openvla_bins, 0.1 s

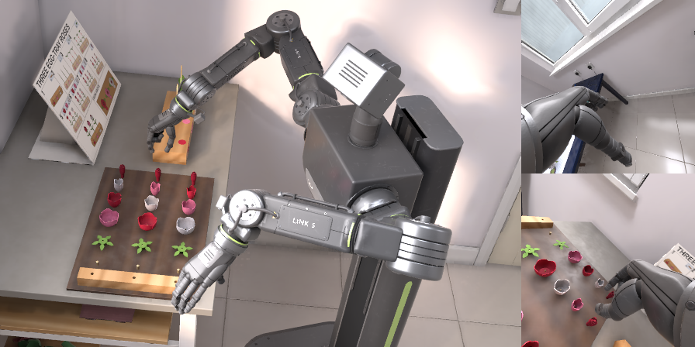R -273 -67 1958, -12 83 55, -97 3 -26, 15, tips 12 20 105, 12 59 106, 6 36 62, -8 34 55, -17 33 50. L -115 218 1345, -10 75 65, 80 -33 50, 81, tips 13 10 103, 18 -89 104, 3 -90 105, -11 -90 102, -24 -88 86. Base. Camera 1402, 10 -75 -65

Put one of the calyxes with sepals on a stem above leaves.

133 145 120 131 122 124 46 128 128 128 128 128 128 128 128 128 128 128 128 128 128 128 128 128 128 128 128 128 255 128 128 128 128 128 128 128 128 128 128 128 128 128 128 128 128 128 128
